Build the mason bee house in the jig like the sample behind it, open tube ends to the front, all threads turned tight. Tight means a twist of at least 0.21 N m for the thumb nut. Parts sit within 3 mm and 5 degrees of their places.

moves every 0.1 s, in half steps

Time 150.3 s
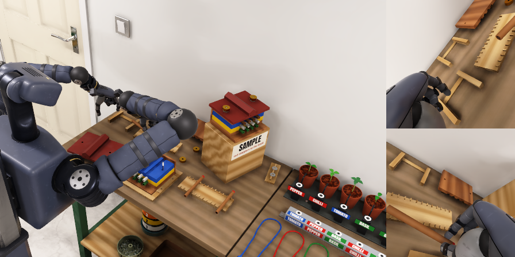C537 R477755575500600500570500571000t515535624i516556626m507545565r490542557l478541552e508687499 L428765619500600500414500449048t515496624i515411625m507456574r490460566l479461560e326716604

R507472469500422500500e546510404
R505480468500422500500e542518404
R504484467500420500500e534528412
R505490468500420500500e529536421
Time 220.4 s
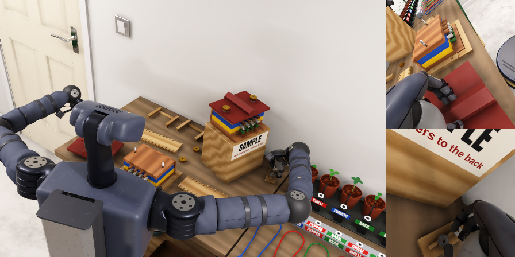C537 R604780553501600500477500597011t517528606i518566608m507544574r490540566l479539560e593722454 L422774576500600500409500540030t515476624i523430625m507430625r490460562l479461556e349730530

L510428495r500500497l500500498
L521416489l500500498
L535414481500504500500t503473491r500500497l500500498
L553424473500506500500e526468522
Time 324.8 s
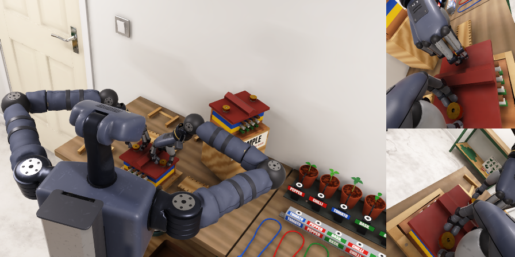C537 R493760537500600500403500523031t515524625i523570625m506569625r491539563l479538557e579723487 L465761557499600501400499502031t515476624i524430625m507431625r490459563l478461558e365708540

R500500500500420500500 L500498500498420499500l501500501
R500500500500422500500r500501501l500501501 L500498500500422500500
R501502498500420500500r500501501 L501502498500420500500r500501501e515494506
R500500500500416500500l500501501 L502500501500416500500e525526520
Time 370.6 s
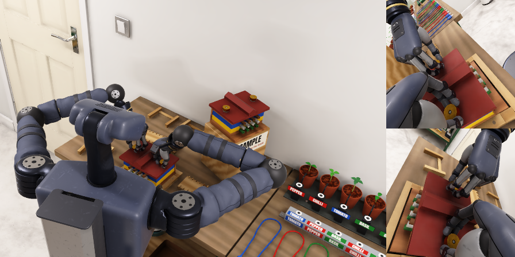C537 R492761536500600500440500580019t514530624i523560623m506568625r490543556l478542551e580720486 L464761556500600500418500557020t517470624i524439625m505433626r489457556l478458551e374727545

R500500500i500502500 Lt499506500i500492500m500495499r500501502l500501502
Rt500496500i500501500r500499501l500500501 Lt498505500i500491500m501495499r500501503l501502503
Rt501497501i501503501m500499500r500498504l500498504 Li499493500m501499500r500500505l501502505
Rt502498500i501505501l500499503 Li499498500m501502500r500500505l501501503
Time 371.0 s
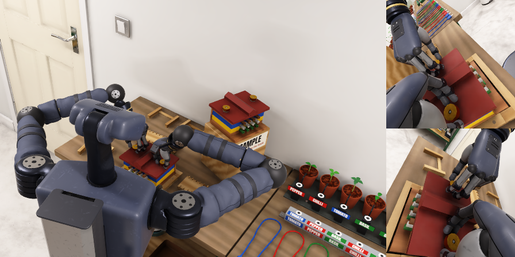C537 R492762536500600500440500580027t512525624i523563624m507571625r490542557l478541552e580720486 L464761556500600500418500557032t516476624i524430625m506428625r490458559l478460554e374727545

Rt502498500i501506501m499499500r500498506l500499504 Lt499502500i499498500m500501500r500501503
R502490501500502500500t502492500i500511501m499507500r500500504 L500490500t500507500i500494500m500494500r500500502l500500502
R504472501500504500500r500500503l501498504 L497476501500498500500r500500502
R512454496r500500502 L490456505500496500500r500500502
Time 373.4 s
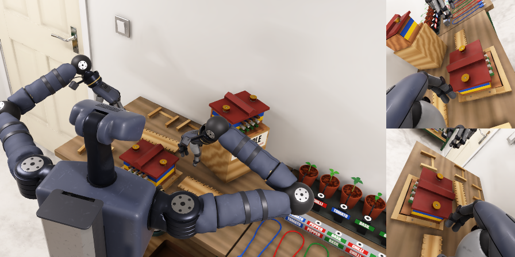C537 R517737518500600500442500581045t515516624i524577625m506577625r490541566l479539559e593713454 L439737571500600500403500525045t515483624i524424625m506423625r490460566l478461559e357716537

R488510510500496500500t500503500i500499500m500499500
R475518523500488500500t501512499i500494500m500495499r500500498l500500499e494500534
R459530536500478500500t500503500i500499500m500499500r499500500l500500501e489502553
R447540546500470500500t501512498i499494499m500494499r500500499l500500499
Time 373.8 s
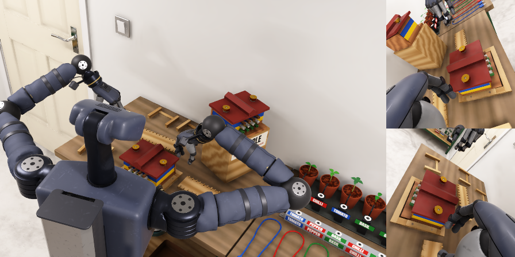C537 R512740522501600500435501576035t515524624i524573625m506574625r490541565l479539559e591713461 L439737571500600500403500525045t515483624i524424625m506423625r490460566l478461559e357716537

R440544553500466500500t500497501i500501500m500499501r500500501l500500501
R439542554502464501500
R442538553502464501500i501502501
R447534546501466503500
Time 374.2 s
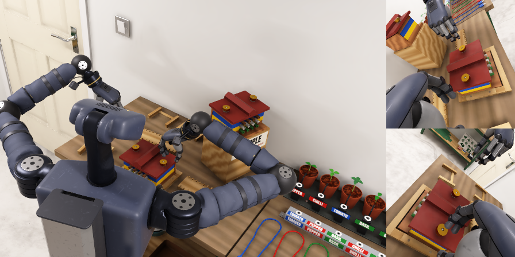C537 R499749533501600500417501556037t515522624i524574625m506573625r490541566l478539560e585718479 L439737571500600500403500525045t515483624i524424625m506423625r490460566l478461559e357716537

R462532533499476502500
R479530518500488500500
R492530505502496501500
R497530501e504508495
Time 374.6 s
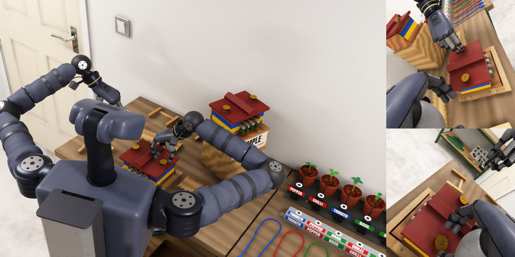C537 R493756538500600500411500546037t515521625i524574626m506573626r490541566l478539560e580722486 L439737571500600500403500525045t515483624i524424625m506423625r490460566l478461559e357716537

R501530498
R500526500
R500516500
hold
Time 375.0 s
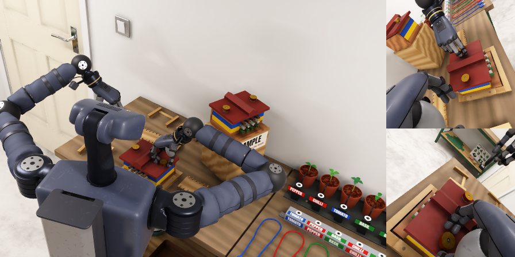C537 R493762538500600500411500546037t515521625i524574626m506573626r490541566l478539560e581724485 L439737571500600500403500525045t515483624i524424625m506423625r490460566l478461559e357716537

hold
Rt500505500i500495500m500495500
Rt500513500i500487500m500488500
Rt500513500i500487500m500487500
Rt500503499i499498499m500499499
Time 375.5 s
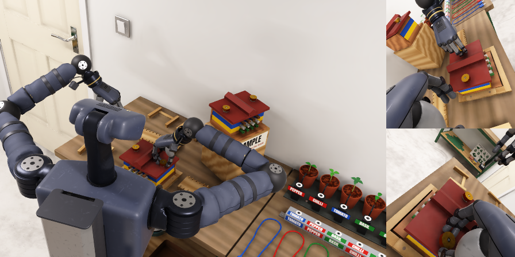C537 R493762538500600500411500546021t515527625i524564626m506564626r490541566l478539560e581724485 L439737571500600500403500525045t515483624i524424625m506423625r490460566l478461559e357716537

Rt501512496i499498498m500499498r500500498l501500498
Rt502523491i498492496m500493495r500500497
R500500500500502500500t503529489i498488496m500489495l501500497
R497498501500512500500i498488496r500500497l501500497
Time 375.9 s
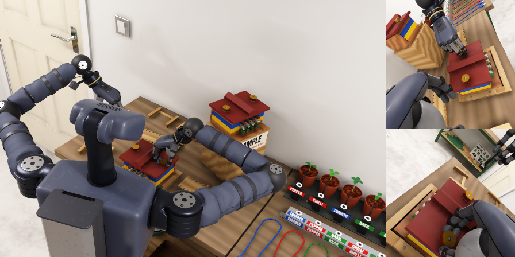C537 R493762538500600500412500547019t515530624i524564625m506564624r490541563l479539558e581724485 L439737571500600500403500525045t515483624i524424625m506423625r490460566l478461559e357716537

R497498501500526500500t503528489i498485495m499487495r500500497
R497498501500552500500r500500497l501500497
R499498502501578498500t504529489r500500497e495508507
R501500503501594498500i498488496m499486494l500500498
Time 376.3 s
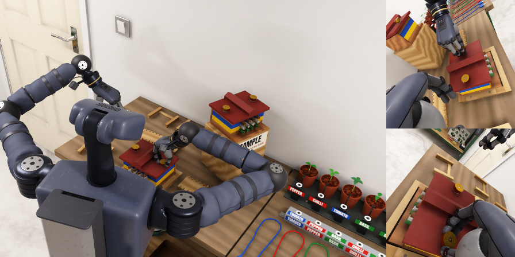C537 R493762538500600499433501574018t512530624i524561624m506565625r491540560l480539554e581724485 L439737571500600500403500525045t515483624i524424625m506423625r490460566l478461559e357716537

R503500503500600500500t508528489m499484493r500501497l500501498
R502498505502576501500
R502498505503542499500t513527489
R505498504t515528489i497491497r499501499l500501499
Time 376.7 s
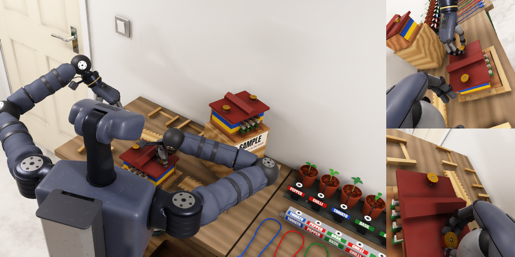C537 R493762538500600500479500598016t507532623i525560624m505565625r491541557l479540552e576724491 L439737571500600500403500525045t515483624i524424625m506423625r490460566l478461559e357716537

hold
Rt517528489r499501499
hold
R502500501500500500500i497490496r500501499l500501499
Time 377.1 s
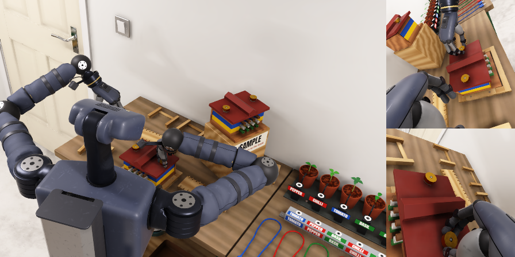C537 R493762538500600500480500598016t509531623i525560624m505565625r490542557l479541552e576724492 L439737571500600500403500525045t515483624i524424625m506423625r490460566l478461559e357716537

hold
Rt515528488
hold
R500500500500500500500
Rt516528488m500483492
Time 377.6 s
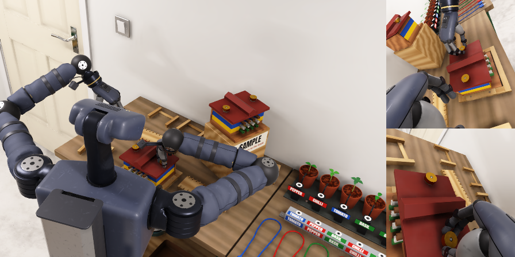C537 R492762537500600501479499598016t511531623i525561624m505565625r490543556l478542551e576724492 L439737571500600500403500525045t515483624i524424625m506423625r490460566l478461559e357716537

hold
hold
hold
Rt508516495i498494498m500490496
Rt501502500i500499500m500499500
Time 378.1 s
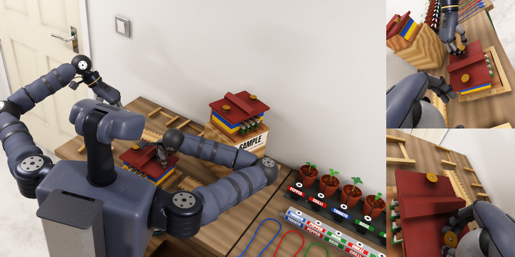C537 R492762537500600501479499598018t513530624i525561624m505565625r490543556l478542551e576724491 L439737571500600500403500525045t515483624i524424625m506423625r490460566l478461559e357716537

Rt500499500i500501500m500501500
Rt501498500i500503500m500502500
Rt501497500i500504500m500503500
Rt502495500i500506500m500505500r500499502l500499501
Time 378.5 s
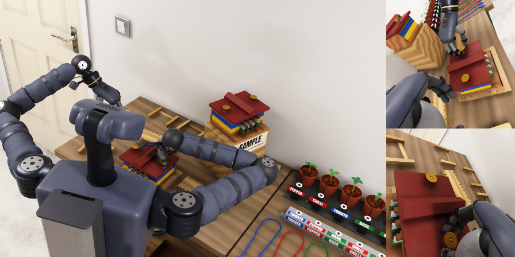C537 R493762538500600501480499598025t512527624i525565625m505568625r490543556l478542551e576724492 L439737571500600500403500525045t515483624i524424625m506423625r490460566l478461559e357716537

Rt502495500i499506500m501504500r500499504l500499504
Rt502497500i499504501m501500500l500499503
R502492501500502500500t501494500i499508501m501505500r500499506l501499505
R506476502498504499500t501494500i499507500m500506500l500500503
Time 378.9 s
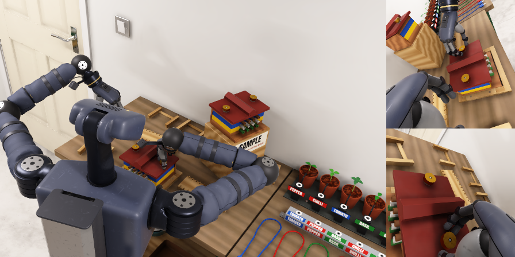C537 R493761538500600500481500598037t514521624i524572626m506573625r490541562l478540556e576724492 L439737571500600500403500525045t515483624i524424625m506423625r490460566l478461559e357716537

R511458498498498499500i499506500r500499505l500500503
R518442485500490500500r500500502l500500502
R531434473500484500500r500500502
R544438463500478500500
